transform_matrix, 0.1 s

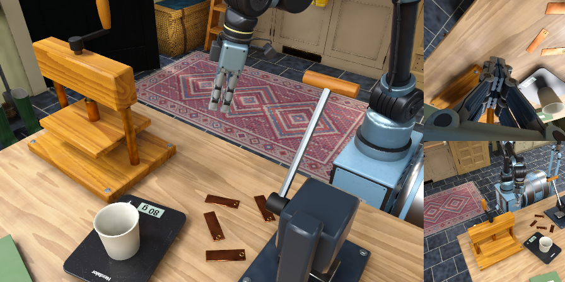R 510 714 186, 13 16 -98, -61 79 5, 0. Camera 76 1281 621, 50 -62 -61, -78 -63 0
matrix: -0.784 -0.607 0.130 0.510 -0.587 0.793 0.164 0.714 -0.202 0.053 -0.978 0.186; gripper: 0.000

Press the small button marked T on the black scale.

matrix: -0.717 -0.682 0.144 0.525 -0.653 0.730 0.204 0.769 -0.244 0.053 -0.968 0.172
